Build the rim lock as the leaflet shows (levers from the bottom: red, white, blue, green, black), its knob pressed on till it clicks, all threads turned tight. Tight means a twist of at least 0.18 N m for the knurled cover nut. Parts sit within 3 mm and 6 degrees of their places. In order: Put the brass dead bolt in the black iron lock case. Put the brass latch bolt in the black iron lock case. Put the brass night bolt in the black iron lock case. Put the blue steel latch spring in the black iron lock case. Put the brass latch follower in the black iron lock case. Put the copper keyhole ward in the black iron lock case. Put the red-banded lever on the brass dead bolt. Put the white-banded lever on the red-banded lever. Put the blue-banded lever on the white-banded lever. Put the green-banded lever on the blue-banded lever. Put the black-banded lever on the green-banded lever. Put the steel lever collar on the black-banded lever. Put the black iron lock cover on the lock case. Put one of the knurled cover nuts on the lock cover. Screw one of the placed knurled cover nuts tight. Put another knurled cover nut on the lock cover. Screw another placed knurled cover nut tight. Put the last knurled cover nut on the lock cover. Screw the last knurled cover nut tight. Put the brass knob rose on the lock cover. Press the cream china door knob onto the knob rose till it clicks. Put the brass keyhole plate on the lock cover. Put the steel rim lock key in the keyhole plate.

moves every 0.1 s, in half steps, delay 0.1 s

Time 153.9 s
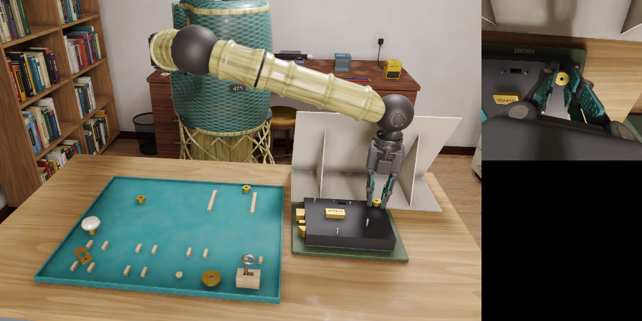C528 R589643459501600500590499456021e475554479

R500502500500604500500e508470511
R500502500500604500500
R500502500500602500500
R498502501500602500500
R498502501498602501500
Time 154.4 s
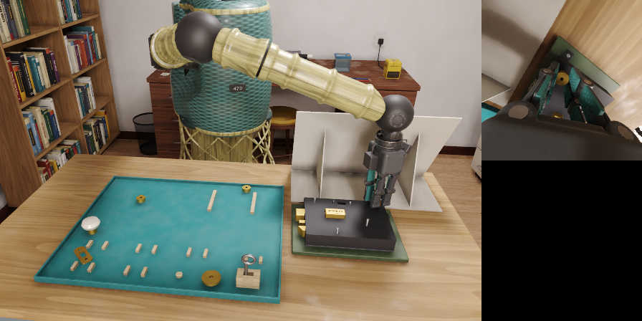C528 R589643459501600500512500401021e477547482

R500502500498604501500e519466518
R500502500500602500500
R500502500500602500500e520466520
R500502500500604500500
R500502500500604500500
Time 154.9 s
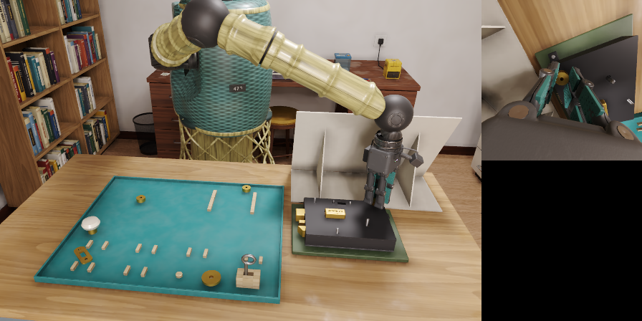C528 R589643459501600500424501435021e481538486

R499502498500602500500e526466525
R497502500501602502500
R500502500500602503500
R500502500500602503500
R498502501498604501500e536466535
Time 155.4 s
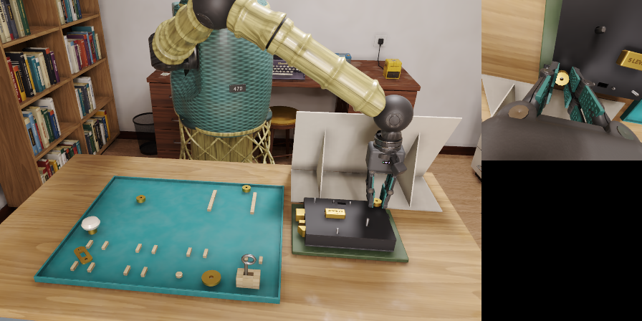C528 R589643459501600500404501528021e488529493

R498502501498602501500
R497500500501602502500e539470538
R497500500501604502500
R498500501500602503500
R498500501500596503500
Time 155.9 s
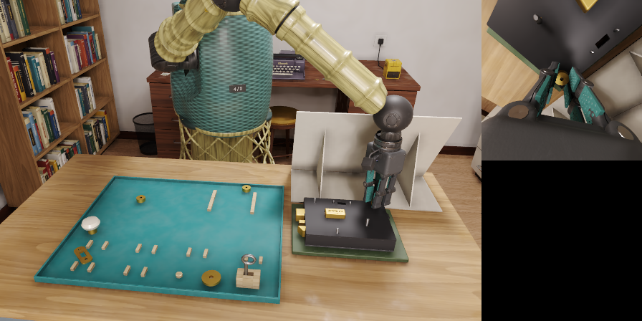C528 R589643459502600501471500596021e497521503

R498500501498560501500
hold
hold
hold
R497500500501500502512
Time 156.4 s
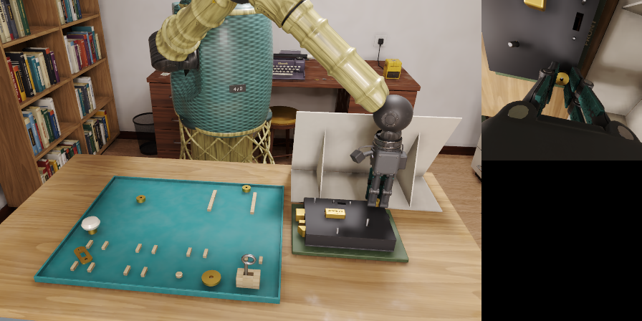C528 R589643459502600500517500598021e502517508

hold
hold
R501500502
R502500503500474500500e479514476
R501502502500430500500e444538439
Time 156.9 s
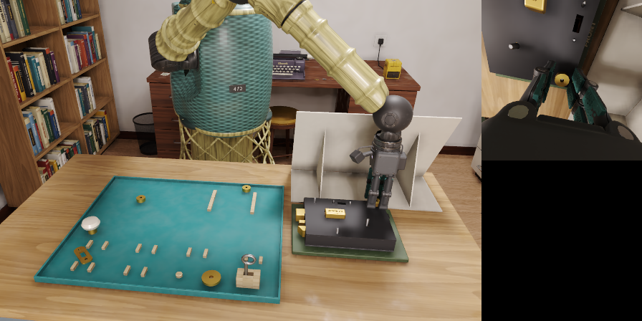C528 R589643459501600500518500598033e502518508

R498500497500402500500e438546434
R498500497500394500500
R501500502500394500500
R502500503500394500500
R500500500500396500500
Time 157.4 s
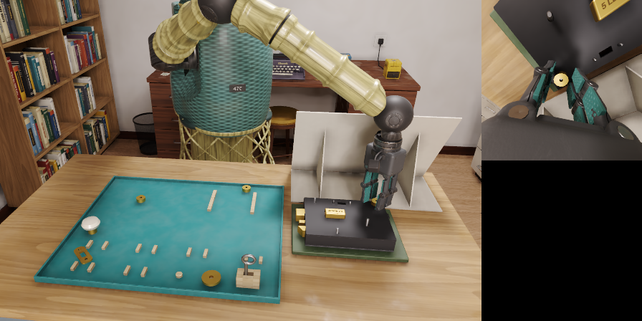C528 R589643459500600500436500577033e489528494

R499502498500394500500
R501502502500394500500
R501500502500394500500e477530480
R500500500500394500500
R500500500500394500500
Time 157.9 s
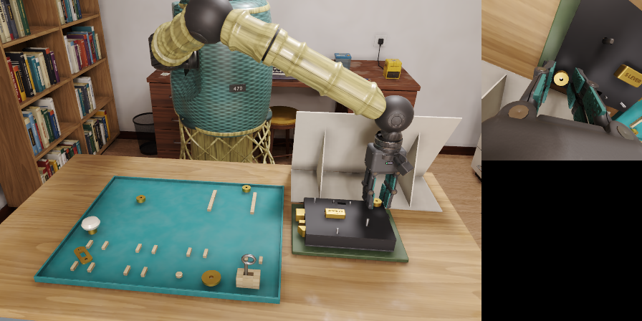C528 R589644460500600500401500486033e482538487

R500500500500396500500
R500500500500398500500
R500500500500398500500
R501502502500400500500
R501502502500398500500
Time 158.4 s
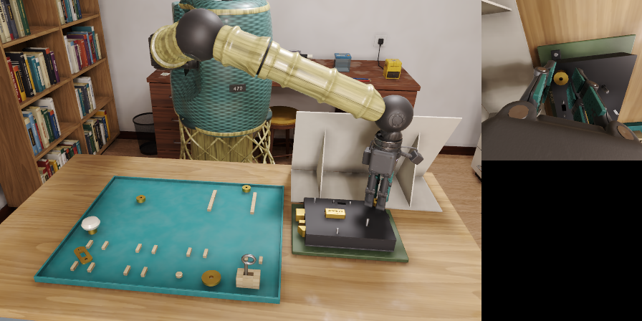C528 R589643459501600500459500409033e477547482

R500500500500400500500e491522492
R500500500500398500500
R500500500500400500500
R501500502500398500500
R500500500500398500500
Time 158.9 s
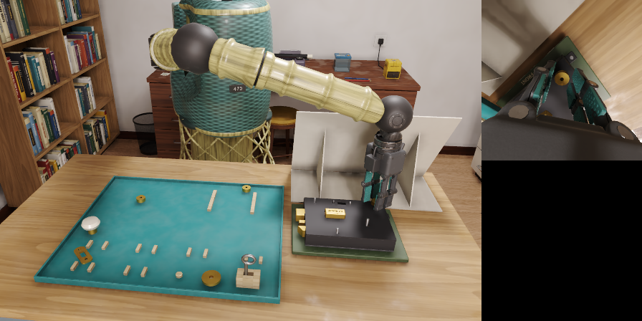C528 R589644459501600500552499415033e474554479

R500500500498400501500
R500500500498400501500
R501500502500400500500
R500502500500400500500
R500500500500398500500
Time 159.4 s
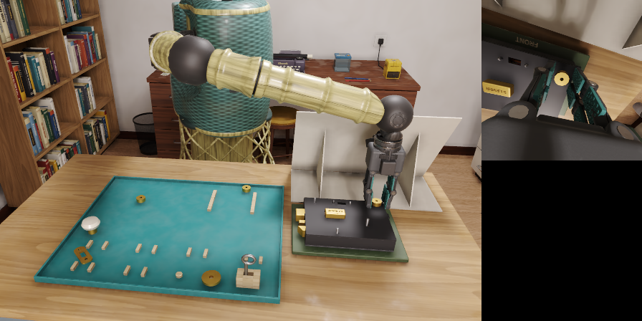C528 R589644459501600500600499496033e472560477

R500500500498398501500
R500500503498398501500
R501500502501400502500e496532495
R500500500500400500500e494546492
R500502500500420500500
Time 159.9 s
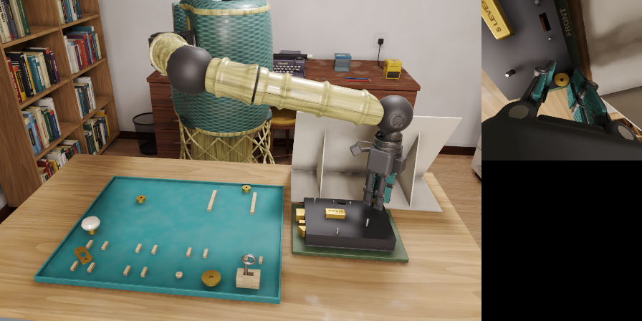C528 R589644459501600500559499581033e471566476

R500500500500452500479
R501498502498480501500
hold
R500500500500518500500
R500500500500546500500
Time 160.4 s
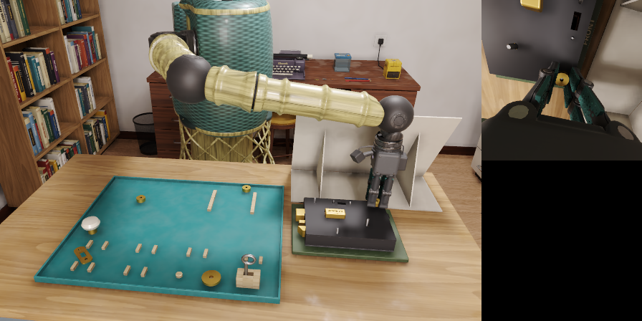C528 R589644459500600500521500598021e471570475

R500500500500570500500
R500500500500588500500
R500500500500596500500
R500500500500598500500
R500500500500598500500
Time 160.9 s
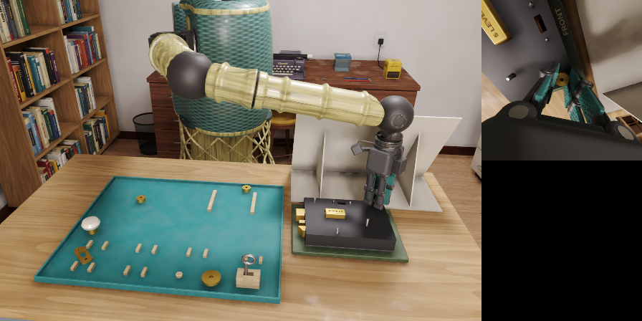C528 R589644459501600500578499562021e471568476

R500500500499598498500
R500500500499598498500
R500500500500600500500
R500500500500600500500
R500500500500598500500
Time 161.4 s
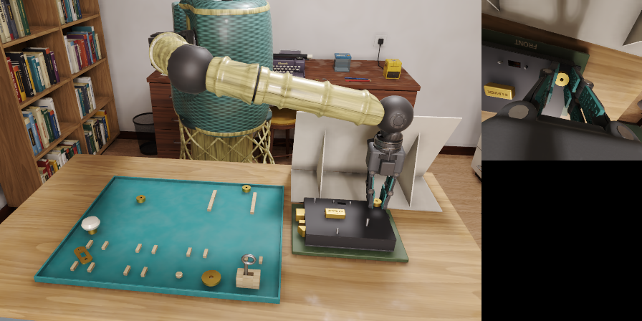C528 R589644459501600500596499472021e472564477

R500500500500598500500
R500500500500598500500e501494502
R500502500500598500500
R500502500499600498500
R500502500499602498500
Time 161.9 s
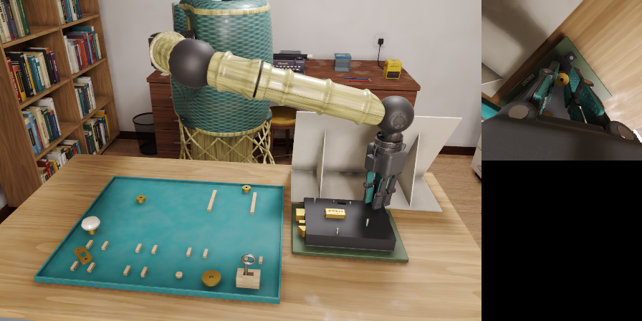C528 R589644459500600500533500406021e473561477

R500502500500604500500
R500502500500604500500
R500502500500604500500
R500502500500602500500
R500502500500604500500
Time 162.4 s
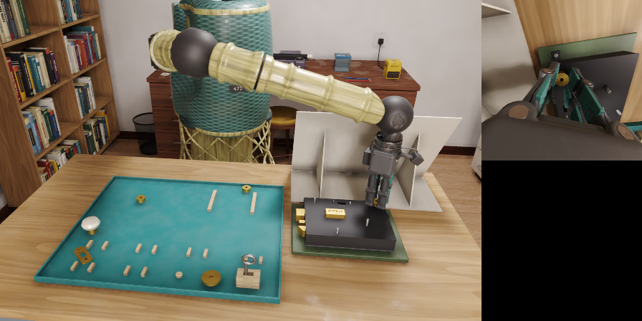C528 R589644459501600500439501420021e474555479

R500502500500604500500
R500502500500604500500
R500502500500604500500
R500502500500602500500e515468514
R500502500500604500500
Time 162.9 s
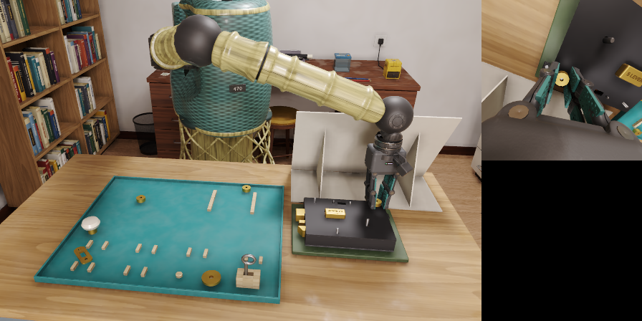C528 R589644459501600500400501508021e477548481

R500502500500602500500
R500502500500602500500
R500502500498604501500
R500502500500600503500
R500502500501576502500
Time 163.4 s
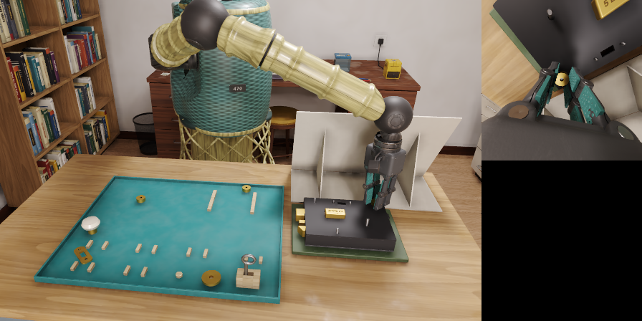C528 R589644459501600500453501588021e481539486

R500502500500554500500
R500502500500544500500
R501502502500542500500e529462528
R500502500500538500512e557436555
R500502500498520501500
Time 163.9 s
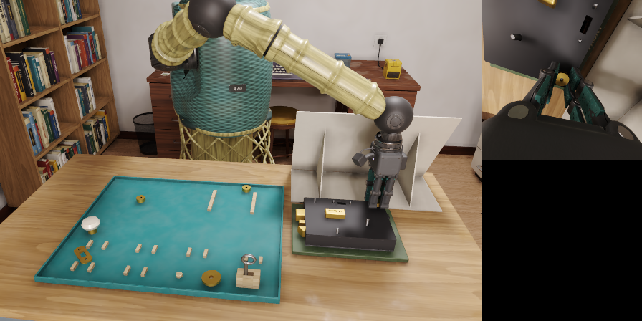C528 R589644459501600500508499600021e486532491

Re516482518
R498496497500500500500
hold
hold
hold
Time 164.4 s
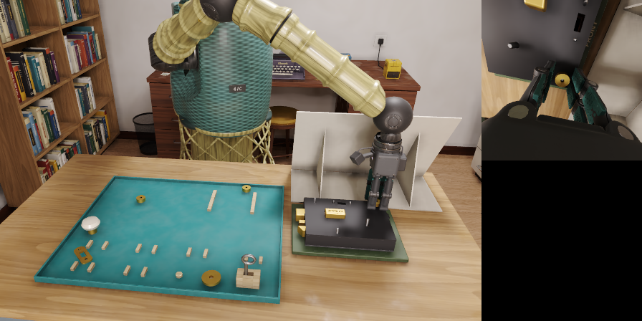C528 R589644459501600500517500599033e491526496

hold
hold
R501500502500454500500
R501500502500410500500
R499502498500396500500
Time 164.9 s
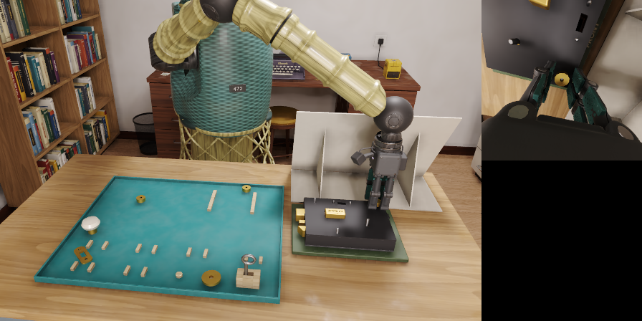C528 R590644459501600500502500600033e490528495

R500502500500394500500
R501500502500394500500
R501498502500394500500
R500500500500394500500
R500500500500394500500
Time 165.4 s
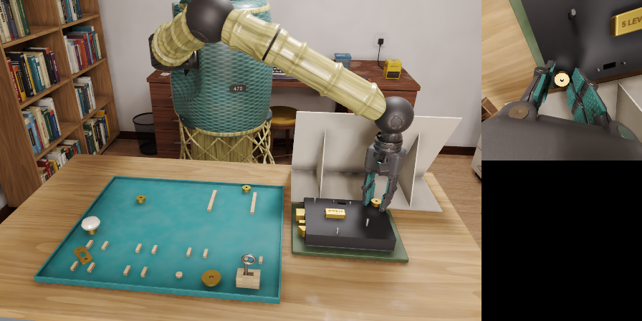C528 R589644459501600500416500554033e483538487

R500500503500394500500e484526485
R501500502500394500500
R500500500500396500500
R500500500500398500500
R498502501500400500500
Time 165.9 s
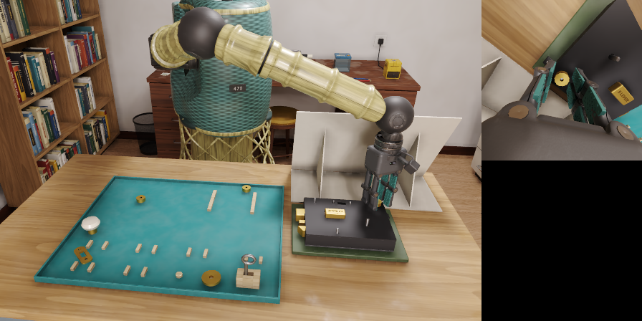C528 R589644459501600500410501457033e478546482

R501500502500398500500
R500500500500398500500
R500500500500398500500
R500502500500398500500
R501500502500400500500
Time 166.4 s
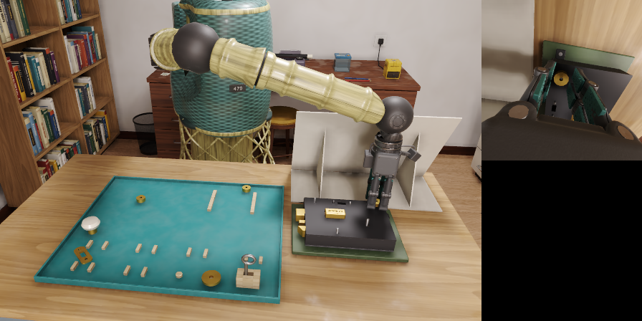C528 R589644459501600500486500401033e475554479

R501500502500400500500
R500500500500398500500
R499498498500398500500
R500500500500400500500
R501500502500398500500
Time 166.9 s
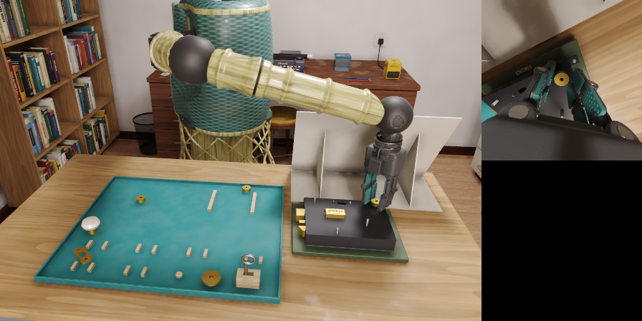C528 R589644459501600500574499432033e473560477

R501498502500400500500
R500500500498398501500
R500500500498400501500
R500500500500400500500
R500500500500398500500
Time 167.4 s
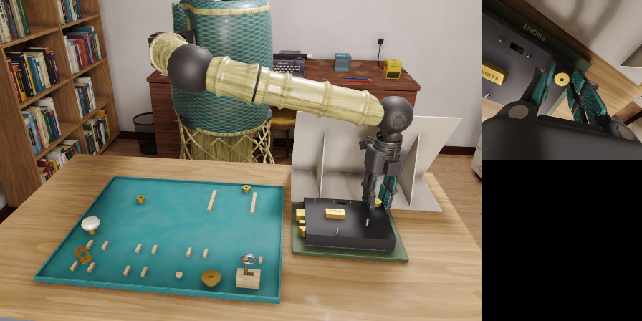C528 R589644459501600500597499523033e472564476

R500500503500398500500
R500500503500398500500
R500500500498406501500
R502500499498434501500
R500500500500464500479
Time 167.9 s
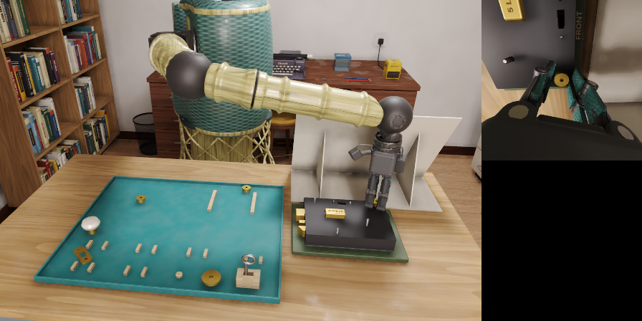C528 R589644459501600500537500593033e471568476

hold
R500498500500504500500
R500498500500530500500
R500498500500556500500
R500498500500576500500
